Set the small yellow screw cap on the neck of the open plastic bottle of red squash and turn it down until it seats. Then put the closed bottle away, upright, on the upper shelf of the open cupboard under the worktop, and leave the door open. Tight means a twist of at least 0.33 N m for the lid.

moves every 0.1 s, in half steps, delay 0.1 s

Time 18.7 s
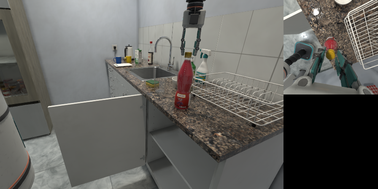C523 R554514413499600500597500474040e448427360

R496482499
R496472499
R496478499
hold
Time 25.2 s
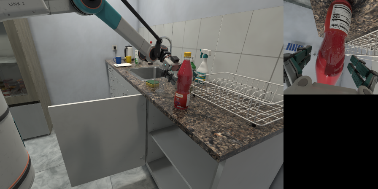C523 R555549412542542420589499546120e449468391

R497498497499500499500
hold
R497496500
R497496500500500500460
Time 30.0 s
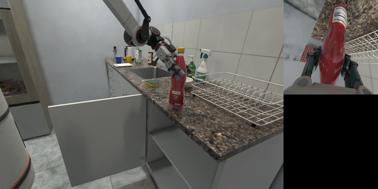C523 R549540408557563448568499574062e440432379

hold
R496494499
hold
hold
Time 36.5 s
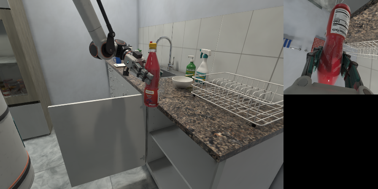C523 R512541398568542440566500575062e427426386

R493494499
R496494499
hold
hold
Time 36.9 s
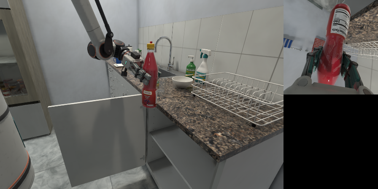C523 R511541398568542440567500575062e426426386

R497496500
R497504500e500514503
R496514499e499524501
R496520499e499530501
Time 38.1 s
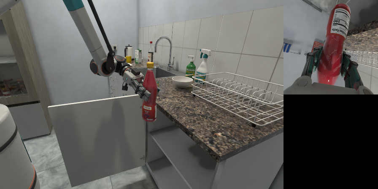C523 R511563398568542440567500575062e427449387

R496538499e500546503
R496536499e500546503
R497536500e500544503
R496532501e500542503
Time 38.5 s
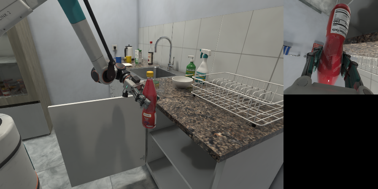C523 R511573398568542440567500575062e427458387

R497534500e500544503
R496536499e500546503
R496536499e500546503
R497536500e500546503
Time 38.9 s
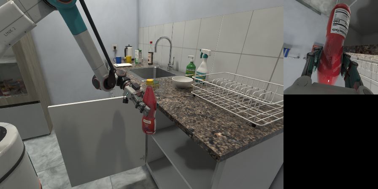C523 R511583398568542440567500575062e427468387

R497536500e500546503
R497538500e501548504
R496538499e500546503
R496536499e500546503
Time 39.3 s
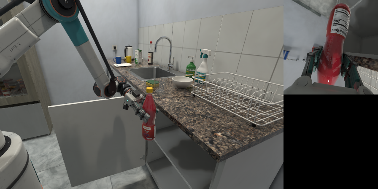C523 R511593398568542440567500575062e427478387

R497536500e500546503
R497538500e501546504
R497536500e500544503
R497534500e500544503
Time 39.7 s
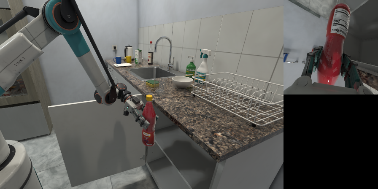C523 R511602398568542440567500575062e427488387

R497534500e499544501
R496532499e497542500
R496524499e496536499
R497516500e496528499
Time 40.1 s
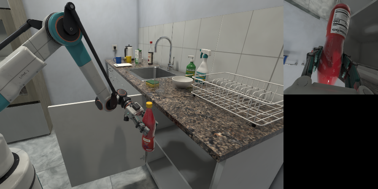C523 R511611398568542440567500575062e427497386

R497508500
R497500500
hold
hold
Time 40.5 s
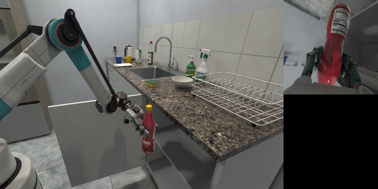C523 R511614398568542440567500575062e427498386

hold
R497516500
R501542501
R513568507
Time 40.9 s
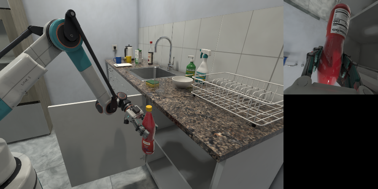C523 R511617398568542440566500575062e429503389

R526582514500500500500
R544578521500498500500
R561564526500494500500
R577544533501488501500
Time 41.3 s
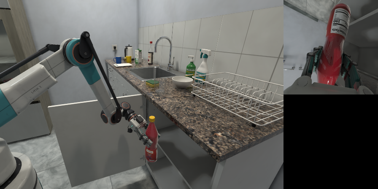C523 R517634401568542440566500575062e435517394

R585526539501484501500
R588510542501484501500
R591500542501482499500
R592496543501482499500
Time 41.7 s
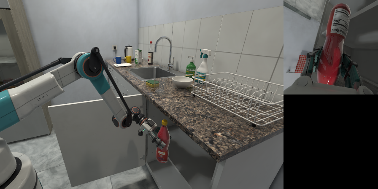C523 R536642409573542447559500581062e442529394

R591494542500484500500
R577494536500486500500
R560492528501488499500
R538490521501490499500
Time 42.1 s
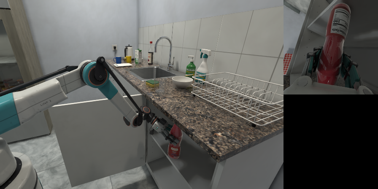C523 R558644418579543456549500587062e449538391

R521490513
R510488504500496500500
hold
hold
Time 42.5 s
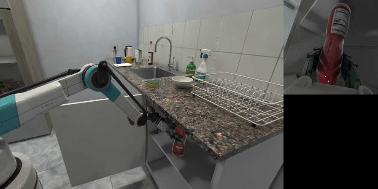C523 R563643421581543459545500589062e449539390

hold
R497494500
R497498500
R497500500
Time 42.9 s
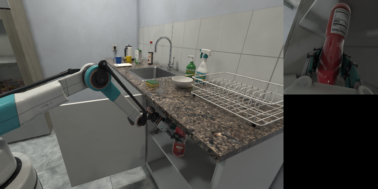C523 R563644421581543460545500589062e449539390

R497502500
R497502500
R497502500
R497502500
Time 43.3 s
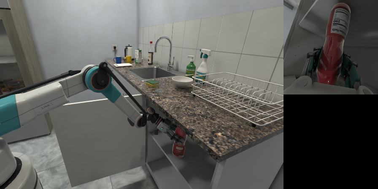C523 R563646421581543460545500589062e450541391

R497502500
R496502499
R496502499
R497492500
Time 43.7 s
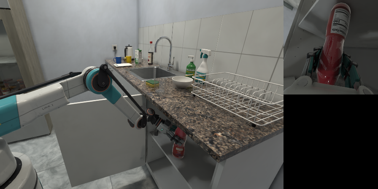C523 R563647421581542460545499589062e450543391

hold
hold
hold
hold
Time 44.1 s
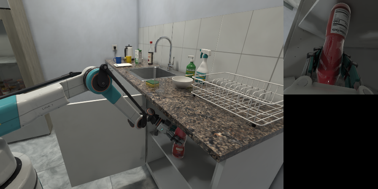C523 R563647421581543460545500589062e450542391

hold
R499496499499500499540
R499496499499500499540
R499496499500500500540
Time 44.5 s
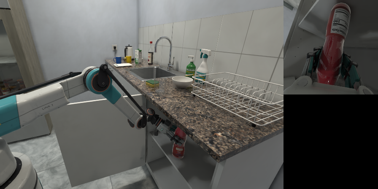C523 R563647421581542459545500589068e450543391

R497498500500500500531
hold
hold
R499496499500500500512
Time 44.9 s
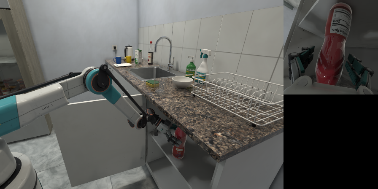C523 R563647421581542459545500589108e450543391

R486492503500498500500
R468486507501494499500
R445480513501488499500
R428476519500486500500
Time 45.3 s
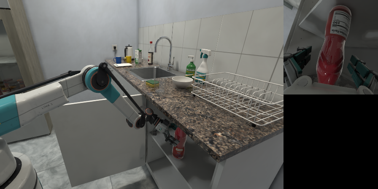C523 R558646422583542462542500591120e447537392

R421474523500484500500
R420474522500484500500
R420474522500484500500
R421474523499484501500
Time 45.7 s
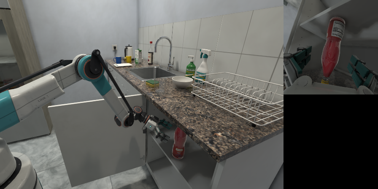C523 R541641427587542473530500595120e439526395

R432476518499488501500
R445480513501490501500
R462486510501492501500
R476490507500496500500
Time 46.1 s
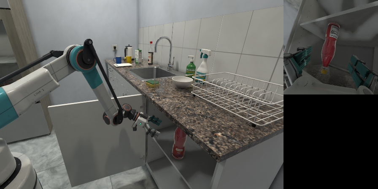C523 R527637431589542482520500598120e433519397

R487494504500498500500
R494496500
hold
hold
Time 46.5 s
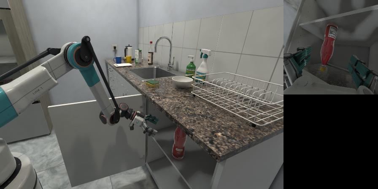C523 R525636432589543483519500598120e432518397

hold
hold
hold
R500498500
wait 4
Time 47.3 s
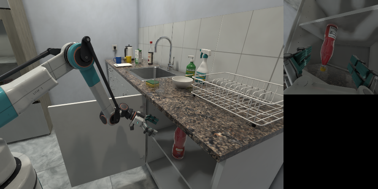C523 R525636432589543483519500598120e432518397

hold
hold
hold
hold
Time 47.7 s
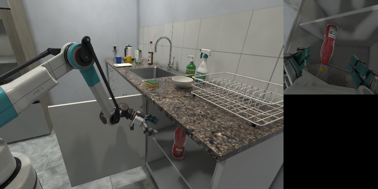C523 R525636432589543483519500598120e432518397

hold
hold
hold
hold
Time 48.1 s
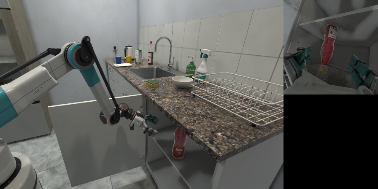C523 R525636432589543483519500598120e432518397

done
